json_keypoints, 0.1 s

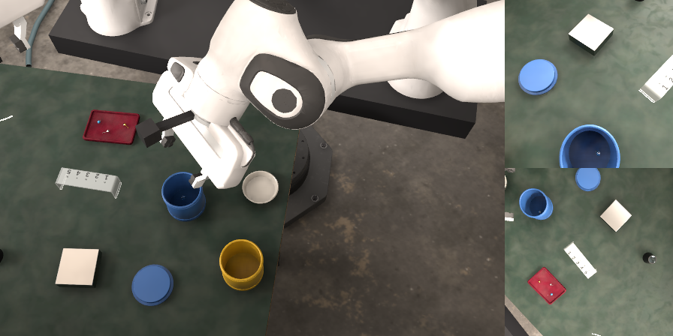R 541 -206 372, 11 12 -99, 84 -55 2, 80. L 503 0 155, 47 -38 -80, -63 -78 0, 75. Camera 834 228 841, -44 -15 -88, -27 96 -3
{"right": {"points": [527.8, -220.5, 490.6, 499.1, -178.1, 371.1, 582.6, -233.1, 373.3]}, "left": {"points": [446.2, 45.8, 250.9, 472.7, -36.3, 155.0, 532.3, 37.1, 155.3]}}

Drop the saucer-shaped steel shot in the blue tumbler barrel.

{"right": {"points": [528.0, -220.5, 490.5, 499.3, -178.1, 371.0, 582.8, -233.1, 373.3]}, "left": {"points": [444.2, 46.5, 258.0, 469.0, -37.4, 162.0, 531.9, 39.9, 162.4]}}
